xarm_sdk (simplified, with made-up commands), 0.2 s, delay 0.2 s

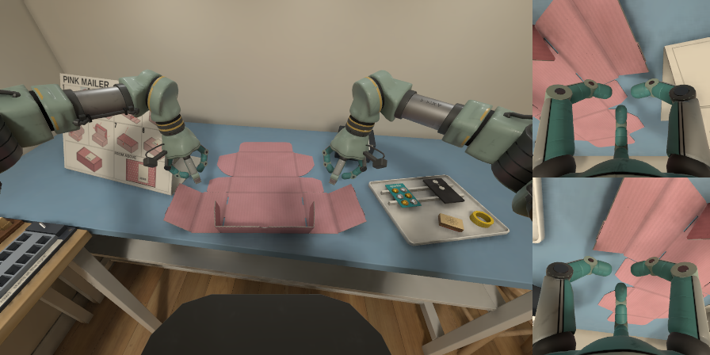R 577 -197 63, -1 14 -99, 1 99 14, 30, tips 0 -23 133, 20 12 132, -20 11 132. L 581 202 63, -1 -14 -99, 1 99 -14, 30, tips 0 23 133, 20 -11 132, -20 -11 133. Base. Head 0 41. Camera 111 0 477, 75 0 -66, 0 -100 0
right.set_servo_cartesian([577.0, -196.8, 63.0, 172.2, -0.5, 179.5])
right.set_gripper_position(179)
right.move_thumb(0.0, -23.2, 132.5)
right.move_index(19.9, 11.7, 132.3)
right.move_middle(-19.9, 11.0, 132.3)
left.set_servo_cartesian([581.4, 201.8, 62.8, -172.0, -0.5, 179.6])
left.set_gripper_position(179)
left.move_thumb(0.0, 23.4, 133.1)
left.move_index(19.7, -11.3, 132.5)
left.move_middle(-19.6, -11.4, 132.7)
base.move(0.0, 0.0, 0.0)
head.move(-0.1, 41.4)

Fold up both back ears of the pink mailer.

right.set_servo_cartesian([604.9, -167.5, 13.4, 172.8, -0.3, 179.4])
right.set_gripper_position(184)
right.move_thumb(0.0, -23.0, 132.4)
right.move_index(20.0, 11.6, 132.1)
right.move_middle(-19.9, 10.8, 132.5)
left.set_servo_cartesian([608.5, 172.7, 12.7, -173.0, -0.1, 179.6])
left.set_gripper_position(181)
left.move_thumb(0.0, 23.2, 133.0)
left.move_index(19.8, -11.4, 132.9)
left.move_middle(-19.9, -11.5, 132.4)
